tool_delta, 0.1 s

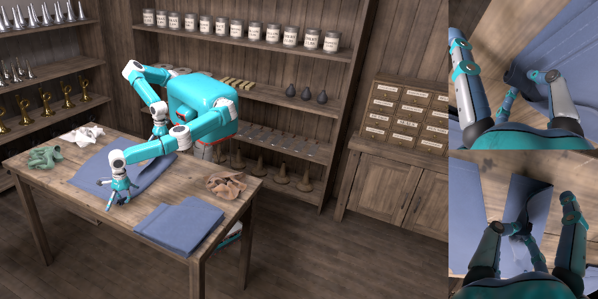R -307 875 1531, 0 100 0, 46 0 -89, 0, tips 0 -12 122, 75 0 122, 0 2 123, -76 0 121. L -427 960 1177, 0 100 0, -87 0 48, 19, tips 0 17 123, 95 0 110, 0 -15 123, -95 0 110. Base. Camera 1774, 2 50 86, 100 -3 0

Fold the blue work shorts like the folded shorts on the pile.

R500500500500500500499t500524483i500500500m500468468r500500500 L500501504501500500492t500496501i502500499m500506500r498500499 B500500500
